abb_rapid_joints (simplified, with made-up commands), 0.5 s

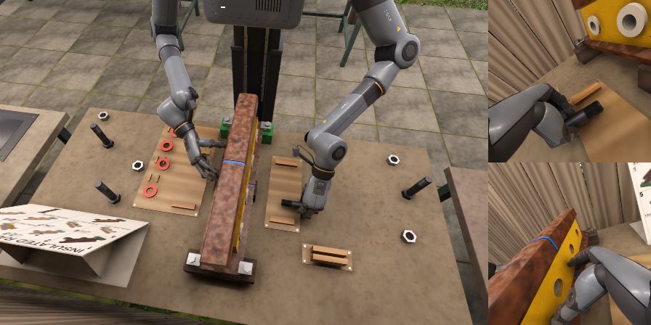R joints -16 25 -27 116 48 -34 37, 441 -48 113, -2 87 -50, 99 -3 -10, 94, tips 17 -10 123, 28 97 126, 6 104 125, -13 40 66. L joints 9 51 -49 99 10 -39 63, 523 231 28, 1 -10 -100, -100 2 -1, 17, tips 16 -28 123, 25 -61 125, 6 -61 125, -13 -41 57. Torso joints 773. Base. Camera 840 87 795, -51 -8 -86, -15 99 0
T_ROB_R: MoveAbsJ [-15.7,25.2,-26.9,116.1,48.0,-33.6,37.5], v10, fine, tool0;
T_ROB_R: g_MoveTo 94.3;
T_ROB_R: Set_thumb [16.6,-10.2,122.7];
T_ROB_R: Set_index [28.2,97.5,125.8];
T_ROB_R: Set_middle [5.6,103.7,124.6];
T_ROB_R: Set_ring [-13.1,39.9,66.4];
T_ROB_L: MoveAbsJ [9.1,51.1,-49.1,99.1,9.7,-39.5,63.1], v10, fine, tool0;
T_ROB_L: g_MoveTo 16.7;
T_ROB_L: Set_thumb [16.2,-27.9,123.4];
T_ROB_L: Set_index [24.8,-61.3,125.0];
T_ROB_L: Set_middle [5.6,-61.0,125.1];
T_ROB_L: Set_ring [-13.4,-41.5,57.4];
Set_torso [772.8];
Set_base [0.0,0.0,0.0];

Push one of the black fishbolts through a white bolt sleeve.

T_ROB_R: MoveAbsJ [-14.7,25.4,-27.9,115.7,48.9,-34.4,36.9], v10, fine, tool0;
T_ROB_R: g_MoveTo 79.7;
T_ROB_R: Set_thumb [16.4,-10.1,123.0];
T_ROB_R: Set_index [27.5,88.0,127.6];
T_ROB_R: Set_middle [5.6,103.9,124.6];
T_ROB_R: Set_ring [-13.1,39.9,66.5];
T_ROB_L: MoveAbsJ [9.4,53.5,-48.8,102.4,11.4,-40.9,63.3], v40, fine, tool0;
T_ROB_L: g_MoveTo 2.1;
T_ROB_L: Set_thumb [21.2,-58.9,111.4];
T_ROB_L: Set_index [23.8,-44.2,118.7];
T_ROB_L: Set_middle [5.6,-44.0,117.0];
T_ROB_L: Set_ring [-13.4,-42.6,56.0];
